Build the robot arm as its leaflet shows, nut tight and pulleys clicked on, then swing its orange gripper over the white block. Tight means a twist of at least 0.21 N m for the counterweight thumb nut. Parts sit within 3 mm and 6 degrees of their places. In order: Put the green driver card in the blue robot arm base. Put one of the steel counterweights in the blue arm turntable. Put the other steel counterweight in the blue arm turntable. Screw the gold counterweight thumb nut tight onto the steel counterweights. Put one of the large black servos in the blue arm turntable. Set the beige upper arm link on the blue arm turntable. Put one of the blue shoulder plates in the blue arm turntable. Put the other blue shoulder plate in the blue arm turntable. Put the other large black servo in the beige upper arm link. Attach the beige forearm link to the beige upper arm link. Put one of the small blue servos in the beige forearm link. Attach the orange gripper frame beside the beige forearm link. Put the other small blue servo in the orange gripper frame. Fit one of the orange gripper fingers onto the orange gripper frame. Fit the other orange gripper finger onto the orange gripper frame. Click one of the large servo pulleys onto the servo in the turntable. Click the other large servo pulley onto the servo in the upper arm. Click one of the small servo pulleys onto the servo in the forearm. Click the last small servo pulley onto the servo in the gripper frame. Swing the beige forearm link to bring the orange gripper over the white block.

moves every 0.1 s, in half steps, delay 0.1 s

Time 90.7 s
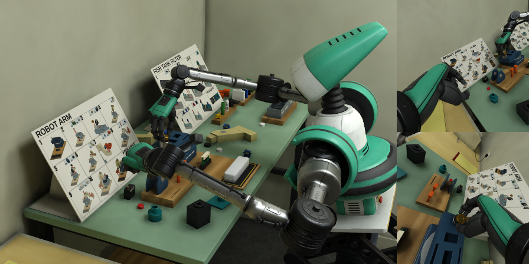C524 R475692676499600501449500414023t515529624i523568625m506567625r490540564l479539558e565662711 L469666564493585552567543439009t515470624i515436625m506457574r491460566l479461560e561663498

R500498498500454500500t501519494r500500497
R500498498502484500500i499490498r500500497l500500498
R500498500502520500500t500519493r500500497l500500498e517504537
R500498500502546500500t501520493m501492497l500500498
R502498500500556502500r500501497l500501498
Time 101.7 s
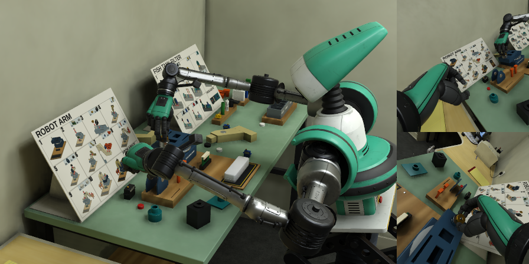C524 R474692676499600502467501406018t515531624i525565625m506564624r491541562l479540556e561659704 L469666564494585552567543439009t515470624i515436625m506457574r491460566l479461560e561663498

R502500498500574500500
R502500498500592500500t504522493r500501497l500500498e549482559
R502498498500604502500
R500500498500606502500t505522492r500501498l500501498
R500500498500608500500
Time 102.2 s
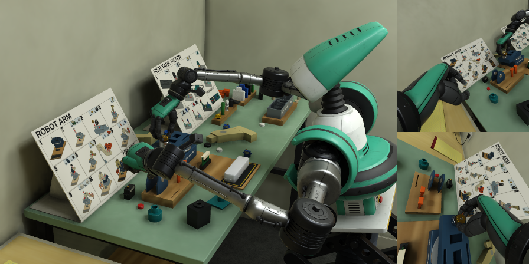C524 R475692676499600502415500448018t514531624i525564625m507564625r490541558l479539553e572657719 L469666564493585552567543439009t515470624i515436625m506457574r491460566l479461560e561662498

R500500498500612500500e489452478
R498500498500618500500i497489496r500501499l500501499
R498500498502620500500
R498500498502622500500e443476416
R498498498502624498500
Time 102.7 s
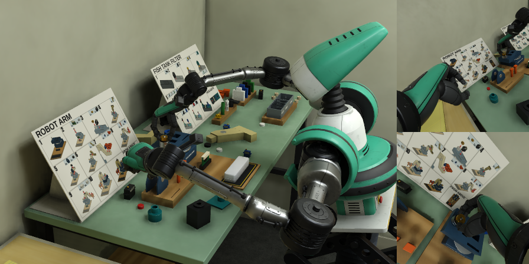C524 R475692675499600500409499541019t514531624i524565625m507564625r490542556l478541551e569647713 L469666564493585552567543439009t515470624i515436625m506457574r491460566l479461560e561663498

R498498498502612498500
R498498498502570498500
hold
hold
hold
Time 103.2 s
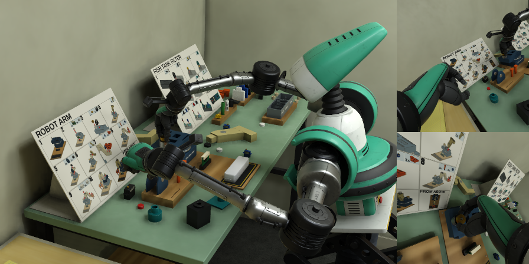C524 R474692675500600500459500591019t514531624i524565625m506564625r490542556l478541551e559646696 L469666564493585552567543439009t515470624i515436625m506457574r491460566l479461560e561663498

R500498500500504500500t505520493i499490497m499491497r499501499
R500498500500500500500t502509498i499495499m500496499
R500498500500460500500t500499500i500501500m501500500r500499500e519488537
R500500500500414500500m501501500r501499501
R502500500500384500500t500499500i500502500m500502500
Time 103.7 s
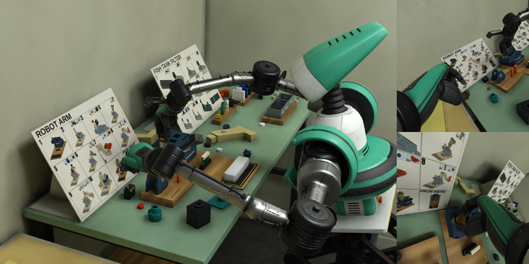C524 R474692675500600501452499588020t514530624i524565625m506565625r490543556l478541551e560646698 L469666564493585552567543439009t515470624i515436625m506457574r491460566l479461560e561663498

R502500500498378500500t500499500e556518592
R502500502498378500500
R502498502498380500500i500499500e541532558
R501498504500384500500
R500498502498390502500
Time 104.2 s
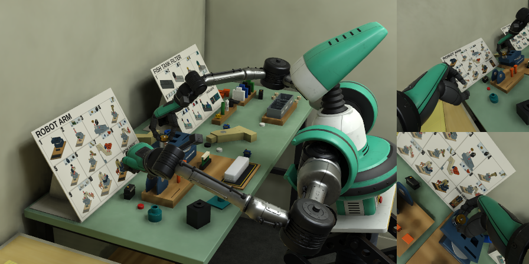C524 R475692675500600502400500505024t514528624i524567625m506567625r491542557l478541551e572650718 L469666564493585552567543439009t515470624i515436625m506457574r491460566l479461560e561663498

R500500502498394500500
R500500502498394500500m500499500
R500500502498400500500e458522454
R500500500498412500500
R500498500498426500500
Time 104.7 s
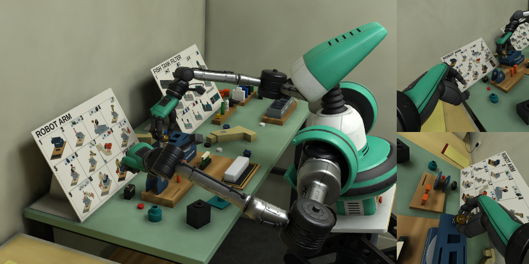C524 R474692676499600502435501424024t514527624i524566625m506567625r491542557l478541551e568659715 L469666564493585552567543439009t515470624i515436625m506457574r491460566l479461560e561663498

R500498500500438500500
R500500502500444500500t501502500i500499500m500499500r499499507l501498506
R500500500502462500500t501505500i499500500m500495500r499498510l501498509
Rt501505500i500499500
Rt501500500m500495500
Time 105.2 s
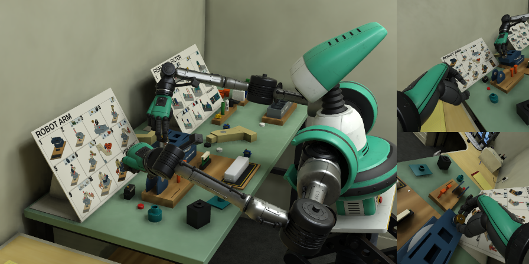C524 R474692676499600501481500402023t514528625i524566625m506565625r490540562l479539556e557657696 L469666564493585552567543439009t515470624i515436625m506457574r491460566l479461560e561663498

R502500502500500500500t501509497i500496499m500497498r500501500
Rt502519494i499491498m500492496r500500497l500500497
R502500502500502500500t503528490i498487496m500488494
R500498500500518500500r500500497
R500498500500538500500t503521493i498490497m499490496r500500497l501501498
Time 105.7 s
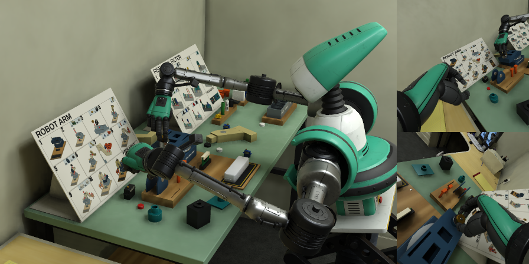C524 R474692676498600501482501402019t514530624i524565625m506564625r490540564l479539557e557657695 L469666564494585552567543439009t515470624i515436625m506457574r491460566l479461560e561663498

R502498500500552500500t503518494i498491497m499491496r500500497l501501498e545512585
R502500500500562500500r500500497l501501498
R502500500500578500500t503521493i499489497m500490496r500500497l500500498
R502500498500592502500t504523492i499488497m500489496l500500498
R502498498500598502500t504526490i498487496m500488495r500501497l500500498e546470549
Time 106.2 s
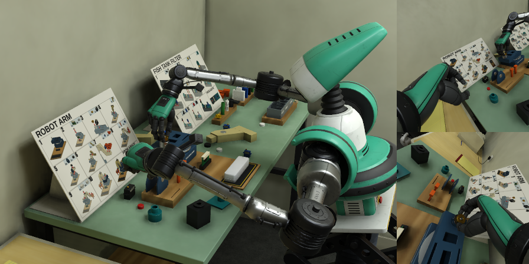C524 R474692676499600502440501420019t514531624i524565625m506563625r490540560l479540554e567659713 L469666564494585552567543439009t515470624i515436625m506457574r491460566l479461560e561663498

R502498498500598502500l500501498
R500500498500598500500
R500500498500600500500r500501499l500501499
R500498498500600500500e484456472
R500498498500586500500
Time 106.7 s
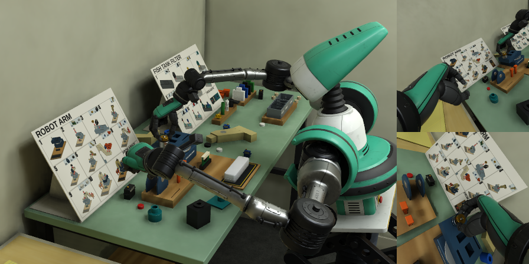C524 R475692676499600501400499491018t513531624i524565625m506564625r490541557l478541552e573651719 L469666564494585552567543439009t515470624i515436625m506457574r491460566l479461560e561662498

R500498498502550500500r499501499
hold
R500498500
hold
R500498500500504500500
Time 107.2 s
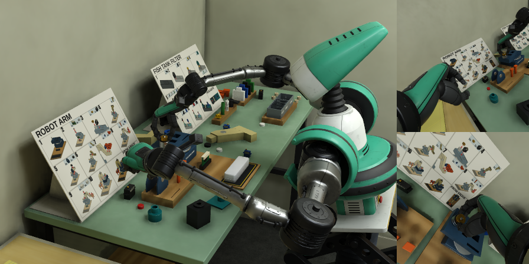C524 R475692675499600501404499529018t513531624i524565625m506564625r490542556l478542551e571646715 L469666564494585552567543439009t515470624i515436625m506457574r491460566l479461560e561662498

R500498500500526500500
R500498498500556500500t506525491i498487496r500501499e475484462
R498498498500576498500
R498498498502582498500
R498498498502582500500
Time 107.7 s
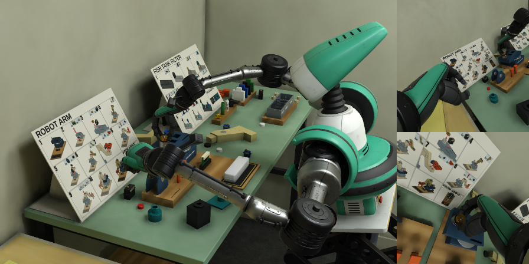C524 R475692675500600500418499557018t514531624i524565625m506564625r490543556l478542551e567644709 L469666564494585552567543439009t515470624i515436625m506457574r491460566l479461560e561663498

R500498498502580500500e462500424
R500498498500556500500
R500498498500526500500
R500498500500506500500
hold
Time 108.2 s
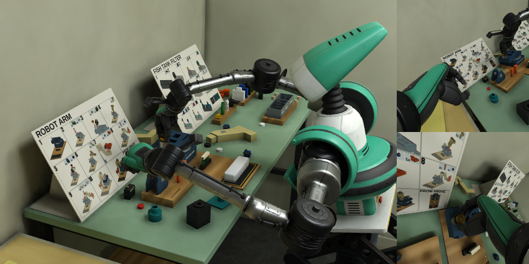C524 R475692675500600500458499591018t514531624i524565625m506564625r490543556l478542551e560645696 L469666564493585552567543439009t515470624i515436625m506457574r491460566l479461560e561663498

Rt505524491
R500498500500502500500t503514496i499493498m500493497
R500498500500506500500t501502500i500499500m500499500
R500498500500490500500t500499500i500501500m500501500
R500498500500444500500t500499500i500502500m500501500
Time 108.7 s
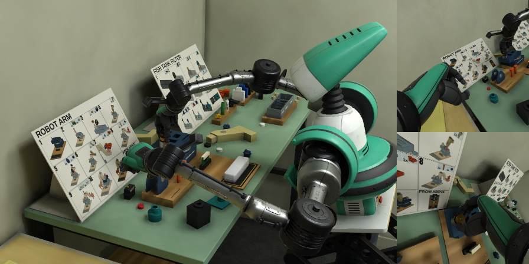C524 R475692675500600501460499592021t514529625i524566626m506565625r490543556l478542551e559645695 L469666564493585552567543439009t515470624i515436625m506457574r491460566l479461560e561663498

R500500500500402500500t500499500i500502500m500502500e546496589
R502500502500382500500t500498500i500502500
R502500502498380500500i500501500m500501499e555514586
R502500502498378500500t500499499i500499500
R502500502498380500500t500499500r500499501l500499501
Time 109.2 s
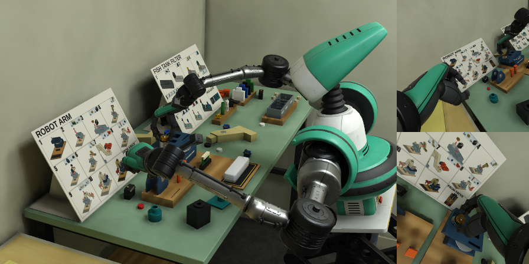C524 R474692675500600501405499530026t514527625i524568626m506567625r490543556l478542551e569646713 L469666564493585552567543439009t515470624i515436625m506457574r491460566l479461560e561663498

R502500502498386502500r500499502e518544533
R500498502498392502500m500499500
R500498502498394502500t501500500r500500502l500500502
R500502502498394500500i499500500r500499506l501499505
R498502502498404500500r500499505
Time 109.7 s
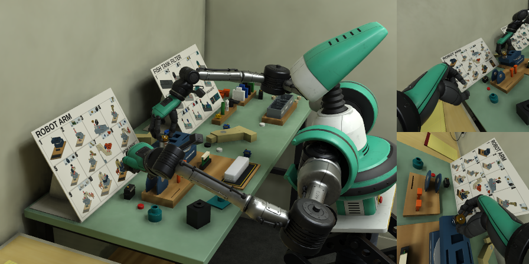C524 R475692676498600502421500439026t514526624i524567626m506567625r490542558l478541553e572656719 L469666564493585552567543439009t515470624i515436625m506457574r491460566l479461560e561663498

R500500500498416500500r500499504
R500498500500430500500r500500502l500500502
R500500500502438500500r500500502
R500500500502448500500t500504500i500495500m500497501r500500503l500499502
R500500500500470500500t500505500i500494500m500496501
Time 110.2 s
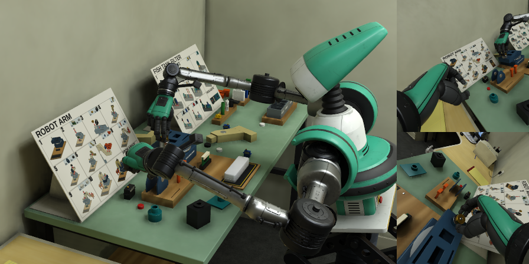C524 R474692676498600501474500403026t515526624i523567626m506567625r490541564l478540558e561659703 L469666564493585552567543439009t515470624i515436625m506457574r491460566l479461560e561663498

R500498500t500505500i500499500m500496500
Rt501507499i500496499m500498499l501500500
R502500502502500500500t501517495i499491497m500494497r500500497l501501498
Rt502522492i498487496m500490495
R500500500500506500500t502518494i498489497m500491496r500500497l501500497
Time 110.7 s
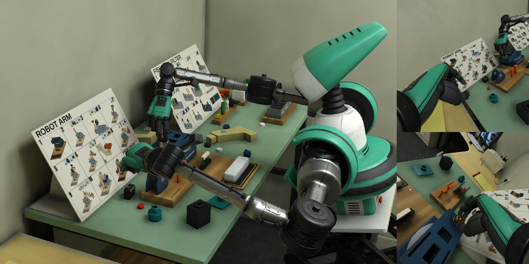C524 R474692676498600501483501401019t515530624i524565626m506565625r490541565l479539558e557657695 L469666564494585552567543439009t515470624i515436625m506457574r491460566l479461560e561663498

R500498500500526500500t502519493i498487496m500489496r500500497l501500498e525506556
R502498502500544500500t502520493l501500498
R502498502500556500500t502522493r500500497l500500498
R502498500500568500500t503524491i497486495m499488495r500500497l500500498
R502498500500584500500t503526490i497485495m499487494l500500498
